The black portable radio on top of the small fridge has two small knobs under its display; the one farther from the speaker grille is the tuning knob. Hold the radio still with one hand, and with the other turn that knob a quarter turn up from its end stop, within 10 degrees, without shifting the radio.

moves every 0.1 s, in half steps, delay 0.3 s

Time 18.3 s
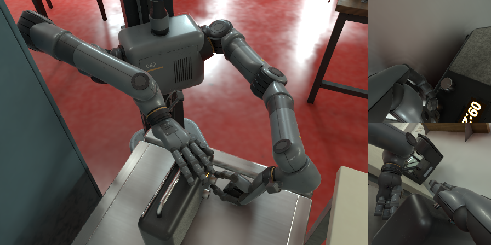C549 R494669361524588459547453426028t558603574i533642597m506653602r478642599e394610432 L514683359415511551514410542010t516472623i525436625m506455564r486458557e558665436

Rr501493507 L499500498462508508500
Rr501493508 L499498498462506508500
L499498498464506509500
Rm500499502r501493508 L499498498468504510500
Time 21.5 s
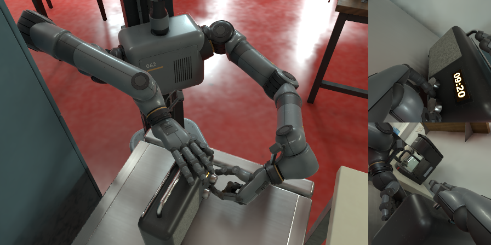C549 R494669361524588459547453426028t558603574i533642597m506652601r478643598e394610432 L514683359415529544532462587017t516477623i525432625m506455566r487459559e572679447

Rm500501500r501492508 L512502493m500500502r500500501
R500518500r501493508e494510490 L516498488m500500503r500500502
R498510499e489512487 L520494487m500500504r500500503
R498496501m500501499r501494507e484514489 L525490486t500505500i500494500m500500503r500500503
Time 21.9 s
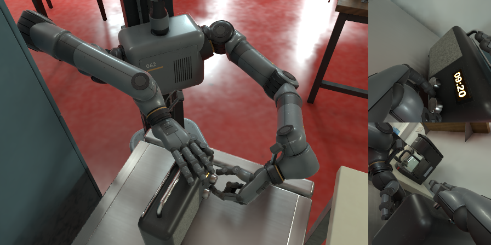C549 R494669361524588459547453425028t558603574i533642597m506652602r478642599e394610432 L515683359415529544532462587017t516477623i526431625m506456570r487459562e571679447

R497476503m500499500r501496505e478516490 L529486485t500511500i501489500m500500502
R493454509m500501499r501496504e469524491 L528482487t500511500i501489500
R488434513m500499500r500501499e464524494 L524472488m500500501r500500501
R483426522m500499501r499506494e466518503 L522472489
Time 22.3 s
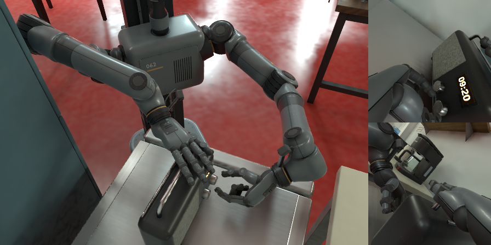C549 R494668361524589460547454425029t558603574i533642597m506654601r479640601e392612430 L519682357415529544532462587018t517478623i526430625m506456573r487460565e570677445

R482432528m500499501r499505494 L522472489
R481448530r500504495 L519476491
R485464525r500502497 L512480493
R489480516 L507488498
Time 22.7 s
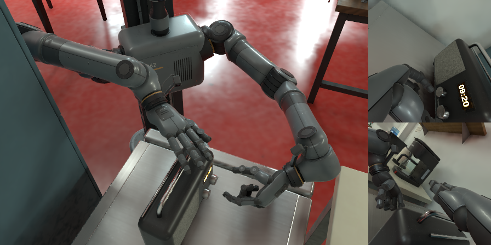C549 R492654365524589461547455424028t558603574i533642597m506653601r478641601e383617430 L525676354415529544532462587034t516488623i527419625m506456575r487459567e567670442

R496492507
hold
hold
R500500500
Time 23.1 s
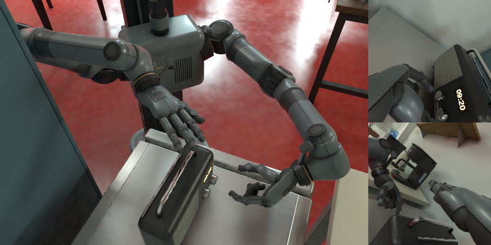C549 R489647369524589461547454424028t558603574i533642597m506653601r478644598e380618432 L528672352415529544532462587034t516489623i527419625m506456575r487459567e565668440

hold
hold
hold
L499500502
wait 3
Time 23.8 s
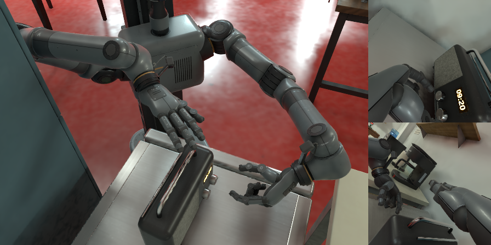C549 R489647369524589461547455424028t558603574i533642597m506653601r478644597e380618432 L528672352415529544532462587034t516489623i527419625m506456575r487459567e565668440

hold
hold
hold
hold
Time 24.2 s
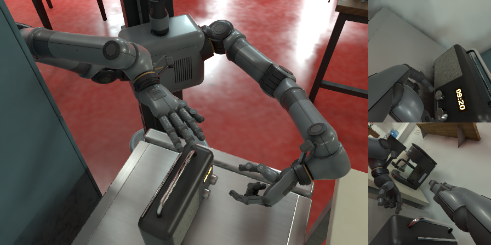C549 R489647369524589461547455424028t558603574i533642597m506653601r478644597e380618432 L528672353415529544532462587034t516489623i527419625m506456575r487459567e565668441

hold
hold
hold
hold
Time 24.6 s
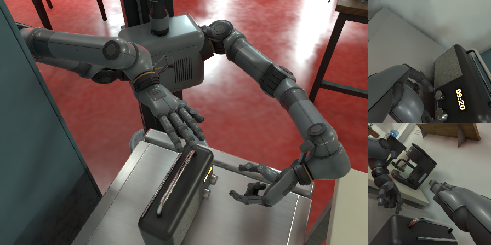C549 R489647369524589461547455424028t558603574i533642597m506653601r478644597e380618432 L528672353415529544532462587034t516489623i527419625m506456575r487459567e565668441

done
